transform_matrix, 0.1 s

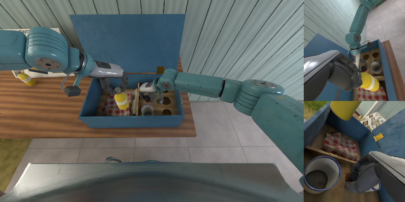R 478 26 81, 0 0 -100, 48 88 0, 32, tips 15 22 125, 21 68 125, 4 69 126. L 384 127 281, 0 0 -100, -57 82 0, 17, tips 14 -29 124, 21 -62 125, 4 -60 125. Base. Head 0 57. Camera 113 0 628, 54 0 -84, 0 -100 0
right matrix: -0.875 0.484 -0.002 0.478 0.484 0.875 -0.005 0.026 -0.001 -0.005 -1.000 0.081; gripper: 0.032; thumb: 0.015 0.022 0.125; index: 0.021 0.068 0.125; middle: 0.004 0.069 0.126
left matrix: -0.818 -0.575 -0.003 0.384 -0.575 0.818 0.004 0.127 0.000 0.005 -1.000 0.281; gripper: 0.017; thumb: 0.014 -0.029 0.124; index: 0.021 -0.062 0.125; middle: 0.004 -0.060 0.125
base: 0.000 0.000 0.000
head: -0.001 1.001

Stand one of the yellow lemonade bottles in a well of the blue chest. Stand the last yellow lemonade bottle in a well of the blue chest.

right matrix: -0.875 0.484 -0.001 0.478 0.484 0.875 -0.004 0.026 -0.001 -0.004 -1.000 0.091; gripper: 0.036; thumb: 0.015 0.019 0.125; index: 0.021 0.071 0.125; middle: 0.004 0.072 0.126
left matrix: -0.817 -0.576 -0.002 0.384 -0.576 0.817 0.003 0.127 0.000 0.004 -1.000 0.282; gripper: 0.001; thumb: 0.015 -0.040 0.121; index: 0.020 -0.053 0.122; middle: 0.005 -0.057 0.124
head: -0.003 0.998
